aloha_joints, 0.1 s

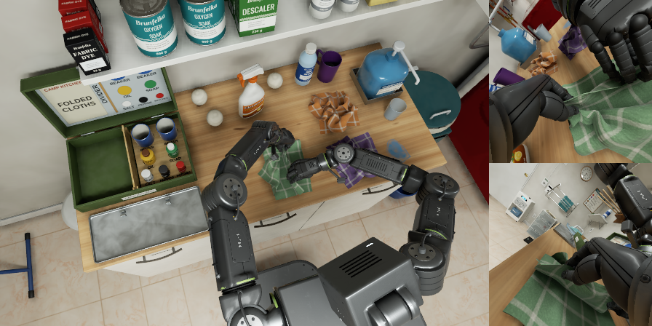R joints 48 51 -71 98 127 -43 -79, 451 -78 945, 1 47 -88, 3 88 47, 0, tips 13 32 105, 18 42 105, 3 45 105, -11 40 103, -23 40 92. L joints 91 -1 -124 53 -40 41 129, 575 -82 949, -2 10 -100, -13 99 10, 0, tips 13 -34 104, 18 -44 106, 3 -42 105, -11 -39 103, -23 -39 92. Torso joints 801. Base. Camera 141 207 2077, 35 -12 -93, -29 -96 1
[1.595, -0.015, -2.164, 0.932, -0.702, 0.710, 2.251, 0.00, 0.013, -0.034, 0.104, 0.018, -0.044, 0.106, 0.003, -0.042, 0.105, -0.011, -0.039, 0.103, -0.023, -0.039, 0.092, 0.842, 0.882, -1.242, 1.706, 2.221, -0.746, -1.371, 0.00, 0.013, 0.032, 0.105, 0.018, 0.042, 0.105, 0.003, 0.045, 0.105, -0.011, 0.040, 0.103, -0.023, 0.040, 0.092, 0.801, 0.000, 0.000, 0.000]

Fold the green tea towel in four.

[1.568, -0.049, -2.154, 0.883, -0.729, 0.715, 2.270, 0.00, 0.016, -0.060, 0.091, 0.016, -0.027, 0.099, 0.004, -0.036, 0.101, -0.011, -0.039, 0.103, -0.023, -0.039, 0.092, 0.791, 0.883, -1.198, 1.670, 2.273, -0.778, -1.452, 0.00, 0.015, 0.058, 0.092, 0.016, 0.026, 0.098, 0.004, 0.039, 0.101, -0.011, 0.038, 0.102, -0.023, 0.040, 0.092, 0.801, 0.000, 0.000, 0.000]
